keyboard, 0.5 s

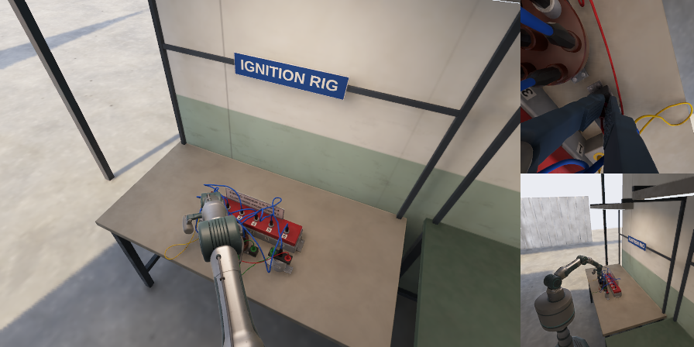R -201 1121 703, -9 100 2, -94 -8 -34, 6. Base. Camera 1179, 1 71 70, 100 -2 0

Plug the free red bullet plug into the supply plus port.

> a1 w1 k2 l5 x6
